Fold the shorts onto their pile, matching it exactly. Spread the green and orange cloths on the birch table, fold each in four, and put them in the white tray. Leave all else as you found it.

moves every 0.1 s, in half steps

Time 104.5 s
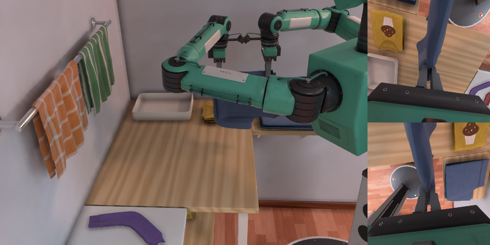C532 R583681625500600500505500600008e661640672 L533681628499600500495500400008e494638544

R553498536500502500500 L554498539
R553498536 L552496538500502500500e527492555
R553498536e564500512 L552496538
R555498537 L554496539
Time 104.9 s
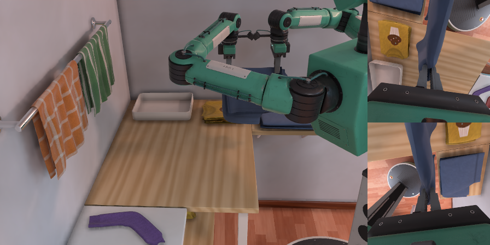C532 R594681633500600500505500600008e674641675 L544681636499600500495500400008e499636555

R555496537500502500500 L554498539500502500500
R553498536 L552498538
R553498536 L552498538
R553498536501502498500 L552498538
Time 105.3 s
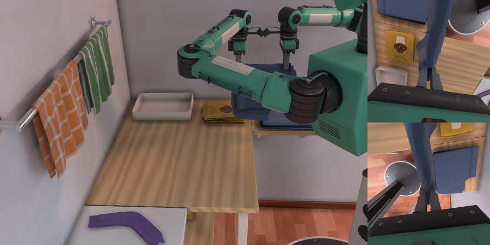C532 R605681641500600500506500600008e689642677 L555681645500600499494499400008e506636566

R553498534 L552498538502502501500e538496548
R552498534 L550498537e540492547
R551496536500502500500 L550498537
R551498536 L551498536
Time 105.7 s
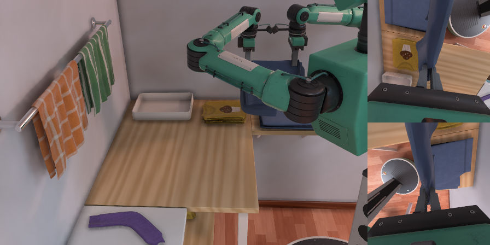C532 R616681649500600500507500600008e702643676 L566681653499600500493500400008e515635576

R546498532503502499500 L545498533503502499500
R540498530504502499500 L538498531504502499500
R535498528504502499500 L535498528506502500500
R535498526505500498500e541496492 L535498528506500500500
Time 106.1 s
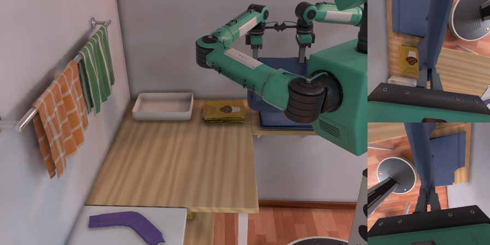C532 R624681657500600502508498600008e713644675 L575682661499600502492502400008e522635583

R537498526507500498500 L537498528504500499500
R537498528 L534498529504502499500
R535498526504502499500 L535498528506502500500e533498525
R535498528505502498500 L535498528506500500500e531496520
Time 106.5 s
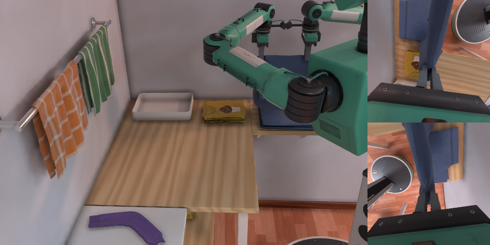C532 R632681663500600505509495599008e722644672 L583682668500600505491505401008e529635589

R535498526507502498500 L535498528507500498500e534496523
R535498526506502500500 L532500529e535502521
R526498527506500500500 L528498529506502500500
R521498529507500498500 L521500529509502499500
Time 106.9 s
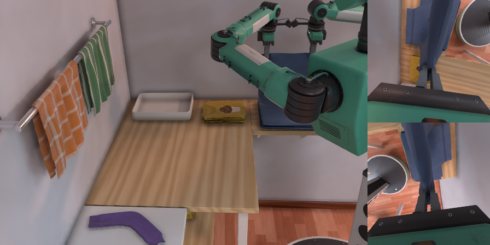C532 R639681669500600509509491599008e729645669 L590682675500600508491508401008e536635593

R518498528510500497500 L516500527511500500500
R516500527509500499500 L514500526511500500500
R516500527509500499500 L516498527509500499500
R518500528509502499500 L518498528509500499500
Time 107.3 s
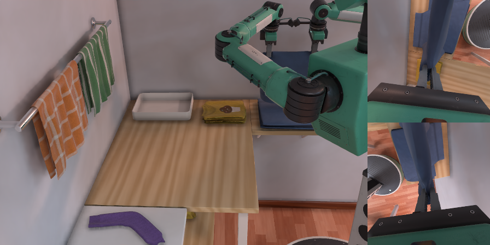C532 R643682676501599515509485598008e733645668 L593683681501599515491515402008e540636596

R518498528509500499500 L518500528509500499500
R515498524509500499500 L515500524509500499500
R510498514 L508498513506500500500
hold
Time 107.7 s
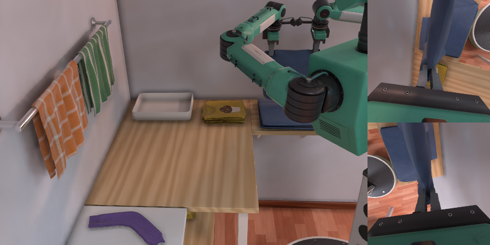C532 R646682682502598520509480597008e736645667 L596683687502598520491520402008e544637598

hold
hold
hold
hold
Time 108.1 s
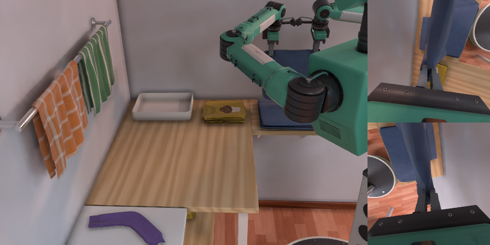C532 R646682681502598520509479597008e736645667 L596683687501598520491520403008e544637598

hold
R499496496
hold
hold
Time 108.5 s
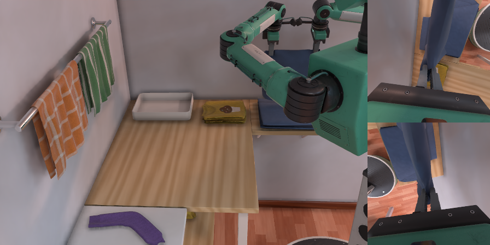C532 R646682681502598520509480597008e736645667 L596683687501598520491520403008e544637598

hold
hold
hold
hold
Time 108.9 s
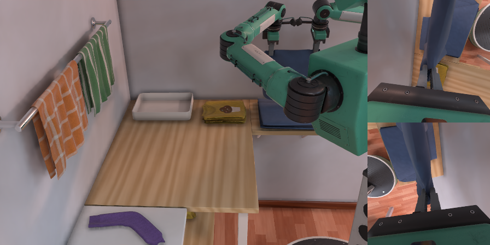C532 R646682681502598520509480597008e736645667 L596683687501598520491520403008e544637598

hold
hold
hold
hold
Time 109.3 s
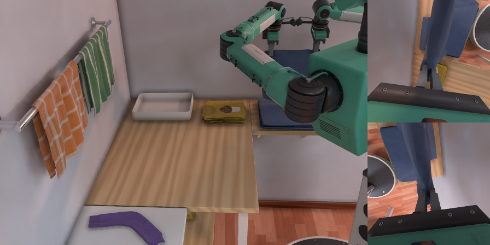C532 R646682681502598520509480597008e736645667 L596683687501598520491520403008e544637598

hold
hold
hold
hold
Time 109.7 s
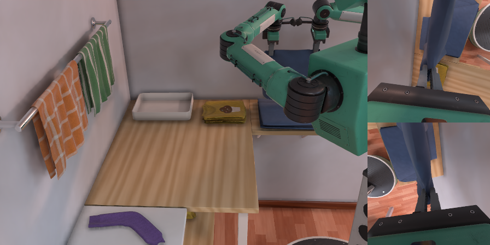C532 R646682681502598520509480597008e736645667 L596683687501598520491520403008e544637598

hold
hold
hold
hold
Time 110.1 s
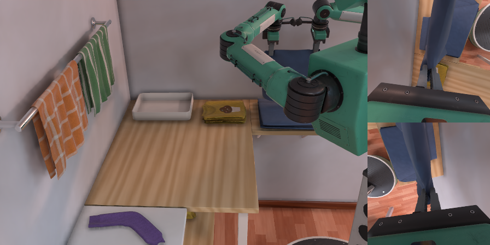C532 R646682681502598520509480597008e736645667 L596683687501598520491520403008e544637598

hold
hold
hold
hold
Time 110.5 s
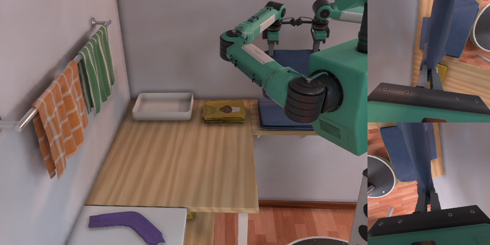C532 R646682681502598520509480597008e736645667 L596683687501598520491520403008e544637598

hold
hold
hold
hold
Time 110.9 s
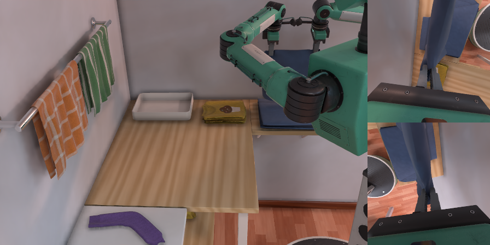C532 R646682681502598520509480597008e736645667 L596683687501598520491520403008e544637598

hold
hold
hold
hold
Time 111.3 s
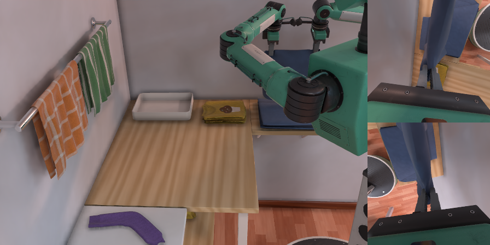C532 R646682681502598520509480597008e736645667 L596683687501598520491520403008e544637598

hold
hold
hold
hold
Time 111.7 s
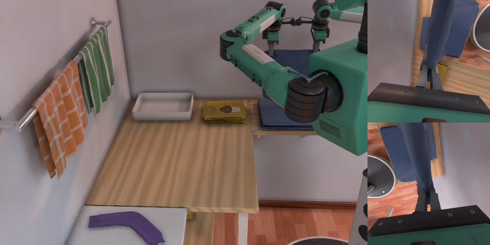C532 R646682681502598520509480597008e736645667 L596683687501598520491520403008e544637598

hold
hold
hold
R503498514506500500500 L502498513506500500500
R505500532511500500500 L504498529511498500500
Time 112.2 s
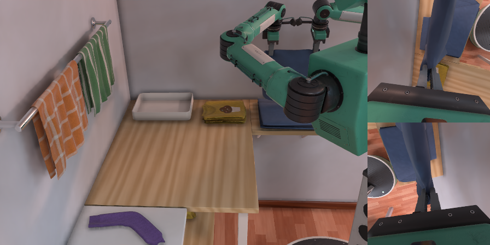C532 R646682683502598522509478597008e736646666 L596683688501598522491522403008e544637598

R506500541511498498500 L505500538513498498500
R505500540513498498500 L505498538513500498500
R503500537513500498500 L503498537513500498500
R503500537513500498500 L504498536513498500500
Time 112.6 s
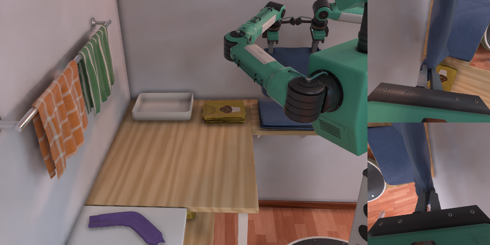C532 R647683692502595530508470595008e737646666 L598684697502595530492530405008e548638600

R505500538513498498500e503496499 L504498536513498500500e528504512
R505502538513498498500 L504500536513498498500e523500508
R505506534513500498500 L504506531513500498500e517508506
R502512529513500498500 L502510529513500498500
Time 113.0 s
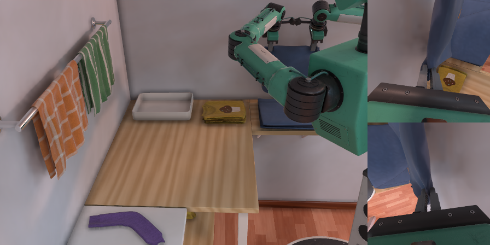C532 R648684700503592538507462592008e737646666 L599685705502592538493538408007e552639601

R501514528513500498500 L501514528513500498500
R502514529513500498500 L501514528515500499500
R503514527513500498500 L503514527515500499500
R502512524513500500500 L502514524513500500500
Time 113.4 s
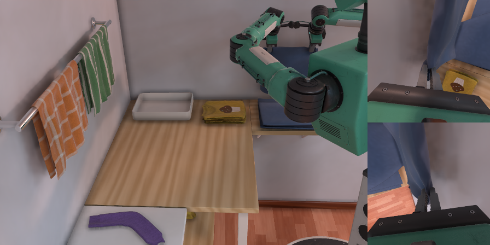C532 R649688707504588546507453588008e737648666 L599688711503588547493547412007e554642602

R501506515509500499500 L499508515508500501500
R501500504504500499500 L499500504504500499500
hold
hold
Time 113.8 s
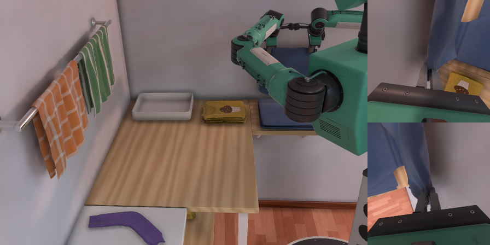C532 R649689709504587550507450586008e738648666 L599690714503587550493550413007e554644603

hold
L499496496
L499494496
hold
